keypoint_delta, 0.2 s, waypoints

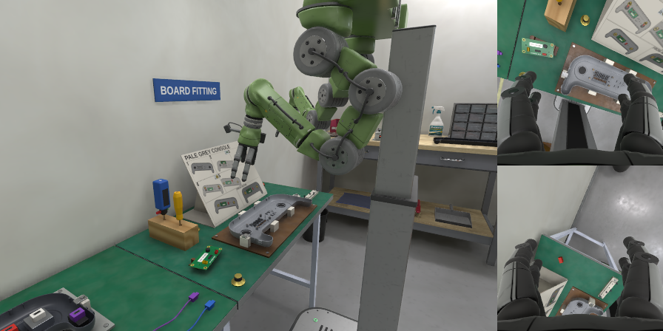R 243 240 1649, -14 98 17, 98 16 -8, 126, tips 18 -74 147, 18 74 147, -18 74 147, -18 -74 147. L -20 238 892, -20 97 15, 19 -11 97, 126, tips 18 74 147, 18 -74 147, -18 -74 147, -18 74 147. Base. Camera 519, 0 25 97, 100 1 0

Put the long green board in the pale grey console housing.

R499501502506502498493499499t500508500i500492500m500492500r500508500 L498508502498500492504499506t500492500i500509500m500509500r500492500 B500500500
